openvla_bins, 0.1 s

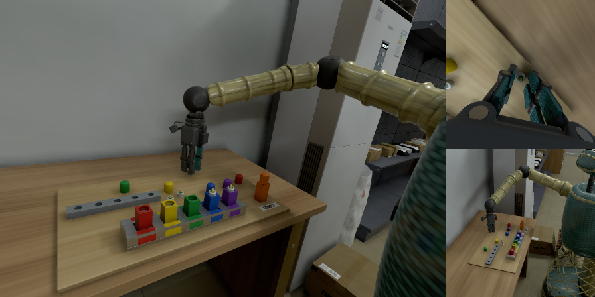R -113 61 793, -12 94 31, 42 -23 88, 25. Camera 355, 13 -94 -30

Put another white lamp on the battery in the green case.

128 131 128 128 128 128 58
